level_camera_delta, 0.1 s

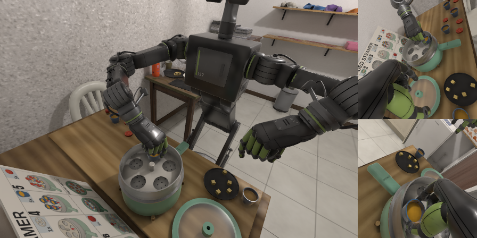R -52 429 386, 0 100 0, 92 0 -39, 27, tips 15 17 124, 15 75 125, 6 45 62, -10 42 56, -22 42 51. L 227 310 284, -1 100 -1, 99 1 -12, 39, tips 15 -10 124, 15 -84 125, 6 -43 74, -10 -40 66, -21 -39 59. Base. Camera 1378, 5 59 81, 100 -8 0

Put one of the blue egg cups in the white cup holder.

R500500499500500500501t500498500i500502500m500500500r500500500l500500500 L500500500500500500499t500499500i500500500m500500500r500500500l500500499 B500500500
